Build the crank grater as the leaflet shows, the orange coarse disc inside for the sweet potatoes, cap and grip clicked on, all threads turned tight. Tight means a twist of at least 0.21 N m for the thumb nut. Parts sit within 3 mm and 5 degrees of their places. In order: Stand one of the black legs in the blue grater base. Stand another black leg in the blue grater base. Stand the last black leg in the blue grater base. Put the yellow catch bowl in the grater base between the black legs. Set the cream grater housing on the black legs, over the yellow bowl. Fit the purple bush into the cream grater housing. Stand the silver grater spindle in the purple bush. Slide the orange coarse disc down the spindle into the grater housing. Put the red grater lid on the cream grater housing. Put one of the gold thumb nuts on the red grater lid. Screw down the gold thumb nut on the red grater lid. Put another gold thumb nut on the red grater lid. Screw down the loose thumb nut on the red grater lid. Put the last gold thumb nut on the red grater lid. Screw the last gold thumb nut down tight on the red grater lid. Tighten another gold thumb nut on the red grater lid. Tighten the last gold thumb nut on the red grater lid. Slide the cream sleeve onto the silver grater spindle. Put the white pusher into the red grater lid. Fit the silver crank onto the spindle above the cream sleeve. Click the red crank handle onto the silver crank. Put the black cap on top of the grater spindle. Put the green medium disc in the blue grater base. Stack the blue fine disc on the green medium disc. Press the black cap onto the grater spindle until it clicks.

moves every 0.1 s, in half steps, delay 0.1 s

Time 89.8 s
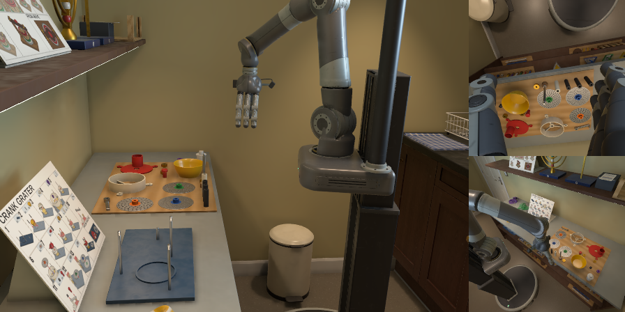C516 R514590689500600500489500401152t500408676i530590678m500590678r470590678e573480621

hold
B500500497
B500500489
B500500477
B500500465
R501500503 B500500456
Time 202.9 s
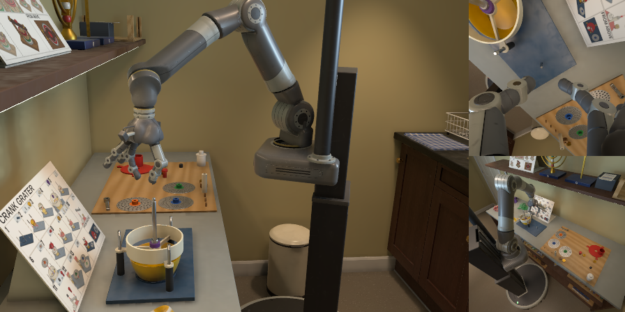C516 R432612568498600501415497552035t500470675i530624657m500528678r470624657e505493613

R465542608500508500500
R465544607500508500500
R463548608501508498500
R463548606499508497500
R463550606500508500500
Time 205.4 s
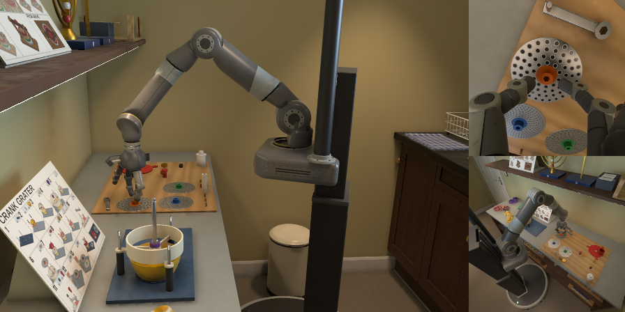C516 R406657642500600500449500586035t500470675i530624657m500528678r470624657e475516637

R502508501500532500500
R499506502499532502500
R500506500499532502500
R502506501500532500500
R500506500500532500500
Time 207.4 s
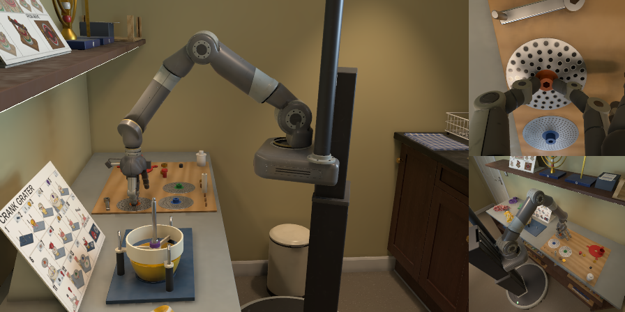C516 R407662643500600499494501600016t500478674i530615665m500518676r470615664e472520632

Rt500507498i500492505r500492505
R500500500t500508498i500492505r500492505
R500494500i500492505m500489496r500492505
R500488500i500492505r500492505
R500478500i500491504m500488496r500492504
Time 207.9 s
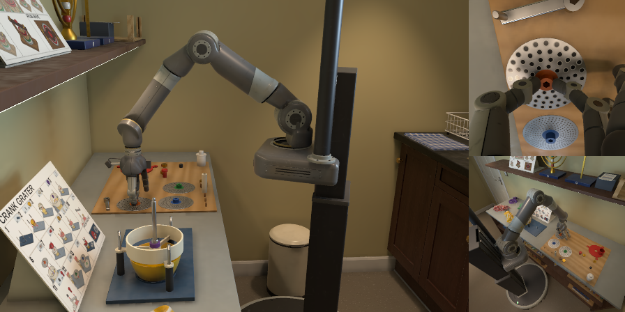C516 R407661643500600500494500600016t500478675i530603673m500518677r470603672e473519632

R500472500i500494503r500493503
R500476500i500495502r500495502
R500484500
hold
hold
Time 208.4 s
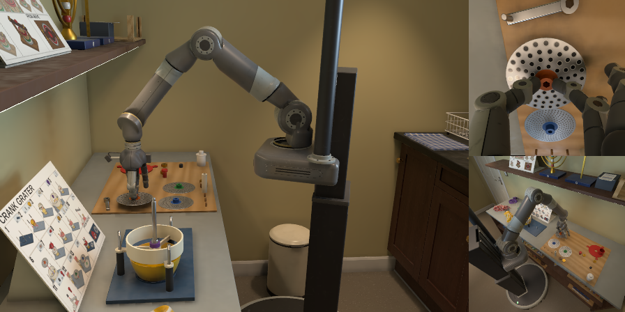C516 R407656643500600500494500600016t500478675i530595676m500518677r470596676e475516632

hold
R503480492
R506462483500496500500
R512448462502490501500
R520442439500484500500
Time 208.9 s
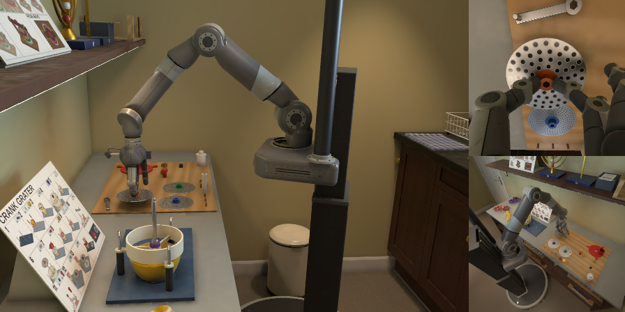C516 R408649638500600500490500600016t500478675i530595676m500518677r470596676e479511630

R528438419501480498500
R532440407501476498500
R534442400500476500500
R534442400500476500500
R534442400501474498500
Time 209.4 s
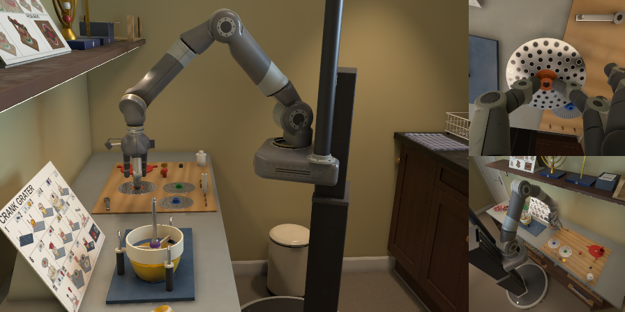C516 R417632613499600500469499595016t500478675i530595676m500518677r470596676e493500620

R533446397501474498500
R533448397501474498500
R535448398498474499500
R536450396498474499500
R536454396501474498500
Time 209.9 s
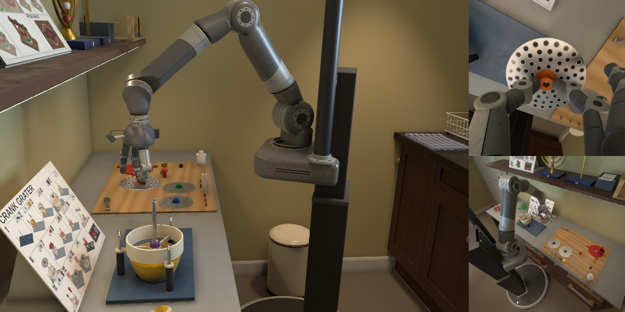C516 R427618584499600500446499584016t500478675i530595676m500518677r470596676e504494613

R535456393501474498500
R535458393500474500500
R537458394500474500500
R537460392498472499500
R536462390498472499500
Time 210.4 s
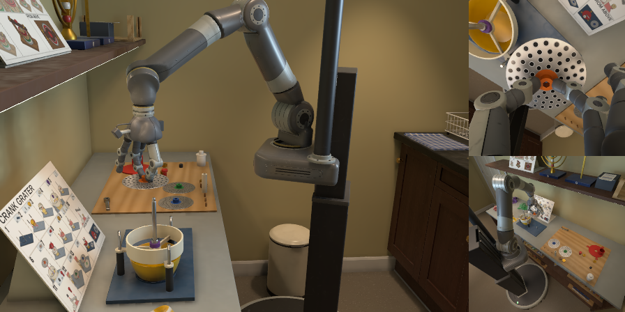C516 R437606554499600501426499567016t500478675i530595676m500518677r470596676e509493606

R535464392500474500500
R537466394500474500500
R534470400500474500500
R528482417500478500500
R522498434498484499500
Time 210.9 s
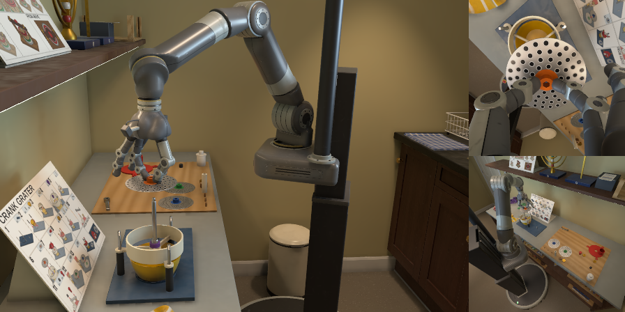C516 R446598526499600501412498547016t500478675i530595676m500518677r470596676e509498595

R513516458498490499500
R507526481
R502518494498498499500
hold
hold
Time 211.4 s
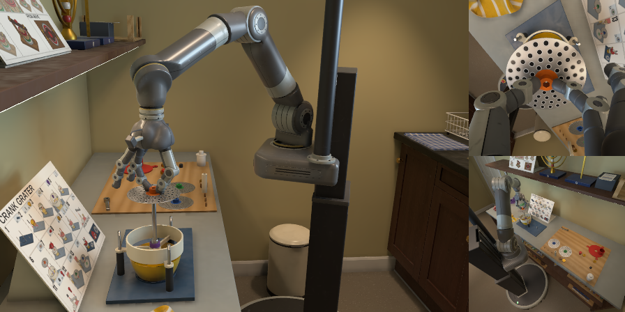C516 R448602520499600500409499542016t500478675i530595676m500518677r470596676e507500592

hold
R500504500
R500508500
R500512500
R500514500
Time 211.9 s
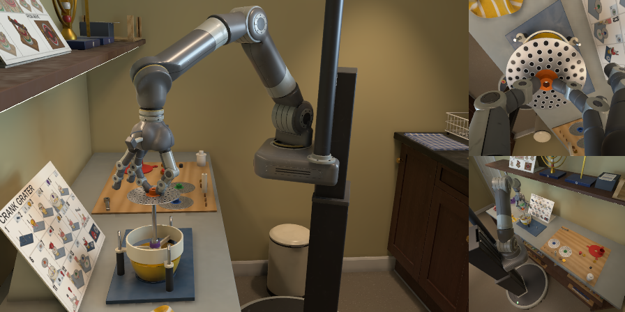C516 R448604519500600500409499542016t500478675i530595676m500518677r470596676e507501591

R500512500
R500510500
R499508502
R499508502
R500508500
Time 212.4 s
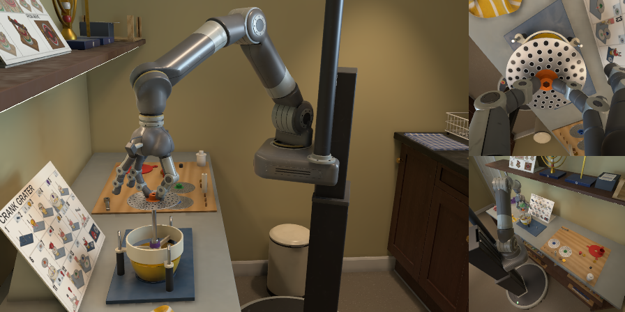C516 R448607520500600500409499543016t500478675i530595676m500518677r470596676e506502591

R502510501
R502508501
hold
R500500500
hold
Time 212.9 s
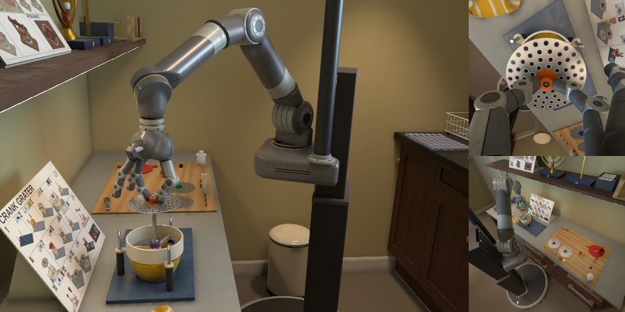C516 R448609519500600500409499542016t500478675i530595676m500518677r470596676e506502590

hold
hold
R499514502
R499532502
R500550500
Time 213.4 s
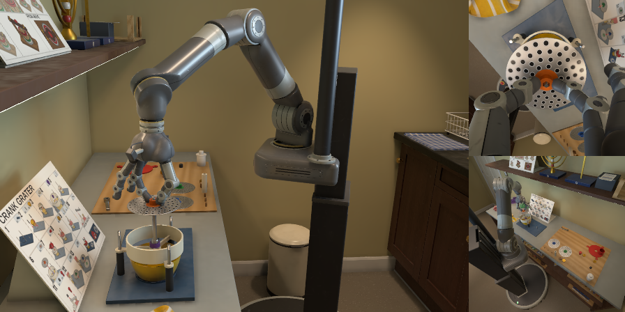C516 R448612520499600500409499542016t500478675i530595676m500518677r470596676e505503590

R502564501
R501570503
R501568503e479522488
R502558501e480520491
R502546501
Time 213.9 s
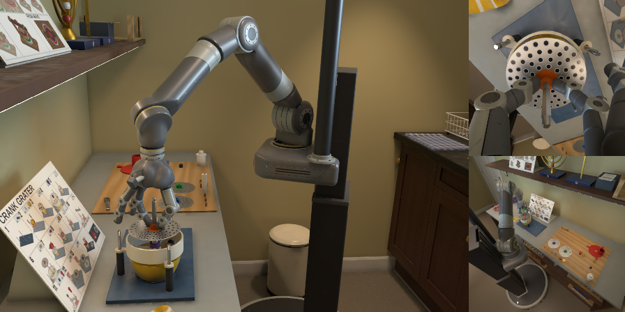C516 R448630520500600500410500543016t500478675i530595676m500518677r470596676e500509586

R499528502
R499514502t500506498m500490496
Rt500502500m500497499
Rt500499500m500501500
Rt500498500m500502500
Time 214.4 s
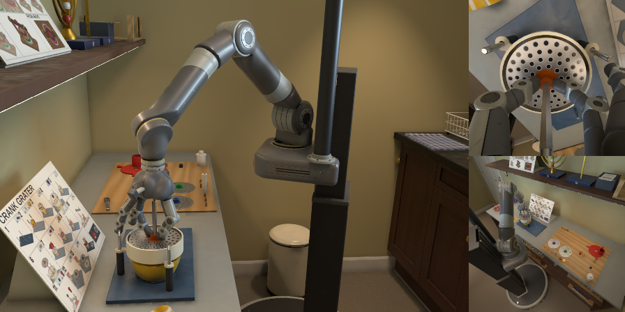C516 R448635520499600500409499542018t500478676i530595676m500519677r470596676e499511585

Rt500497500m500503500
Rt500496500m500504500
Rt500494500i500514493m500507500r500514493
Ri500520489r500520489
Ri500519488r500519488
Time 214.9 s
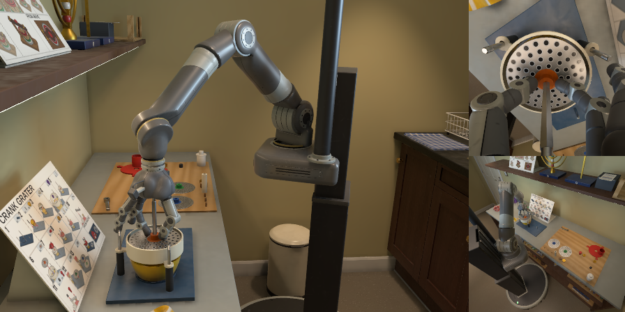C516 R448635520499600500409499543031t500472676i530607670m500526677r470608670e499511585

Ri500515489r500514490
Ri500511491m500501500r500510492
Rm500501501r500507494
Ri500504497
Rr500504497
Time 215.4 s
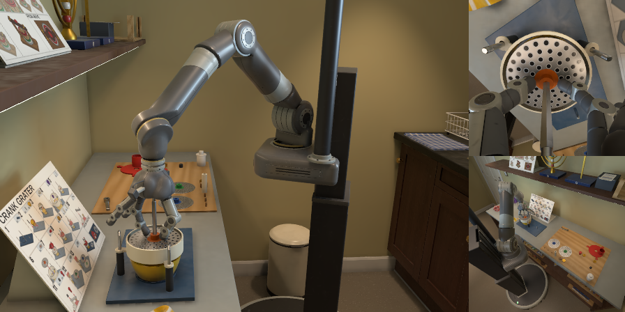C516 R448635520499600500409499543034t500470676i530623658m500528678r470622660e499511585

Rr500504496
R500498500r500502498
R500484500r500501499
R500472500
R500478500
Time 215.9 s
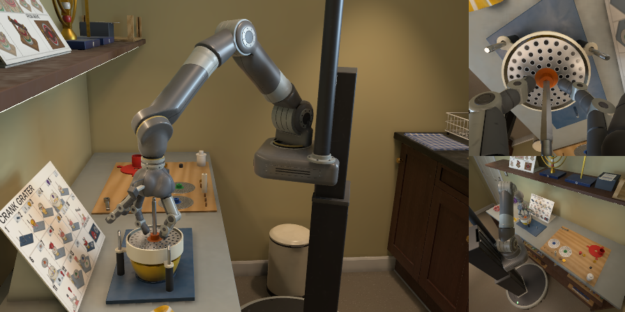C516 R448632520499600500409499543034t500470676i530624657m500528678r470625657e499509586

hold
hold
Rt500499501m500501500
Rt500490504i500496504m500509503r500495504
Rt500470507i500485511m500525505r500485512
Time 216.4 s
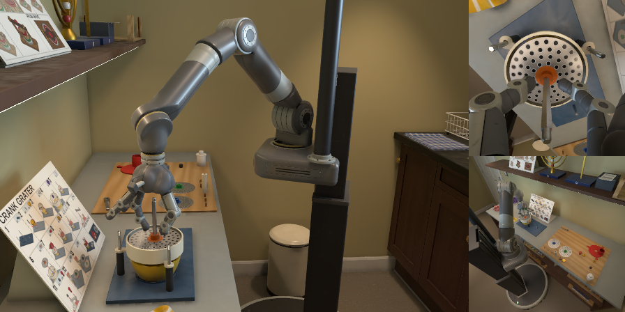C516 R448631520499600500409499543039t500468677i530624658m500530679r470624658e500509586

Rt500452503i500478515m500546502r500474517
Rt500449497i500474515m500547498r500472516
Rt500464494i500480510r500480510
Rt500480494m500519495
hold
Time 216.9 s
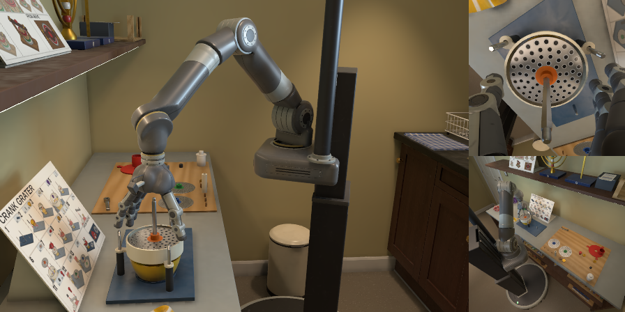C516 R448631520500600500409499543150t500412678i530592677m500585680r470592677e500509586

Rt500495498i500498501
R502496501t500497499
R502480501m500501500
R500460500
R500440500
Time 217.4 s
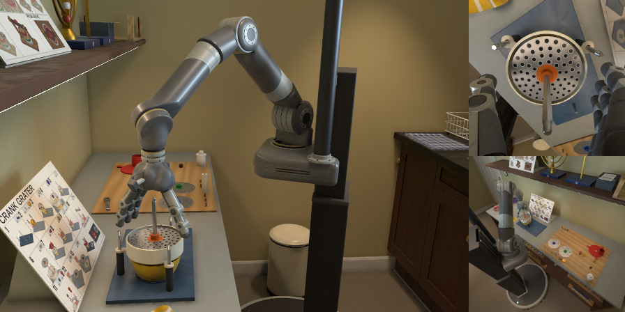C516 R448626520499600500409499543152t500407676i530591678m500590678r470591678e501507587

R500426500
R500420500
R499420502
R498432506
R497452514t500504500i500495500m500495500r500495500
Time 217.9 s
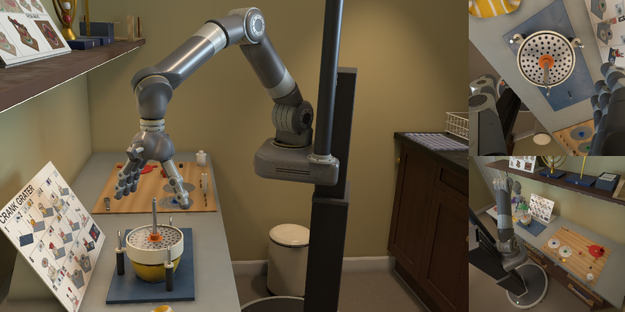C516 R448606520499600500409499542152t500407676i530591678m500590678r470591678e506501592

R491476537503496499500t500512500i500488500m500488500r500487500
R484496562503494499500t500512500i500488500m500488500r500488500
R477510587503492499500t500510500i500489500m500489500r500489500
R473518603505490498500t500508500i500489500m500489500r500488500
R470522611505490498500t500506500i500489500m500489500r500488500
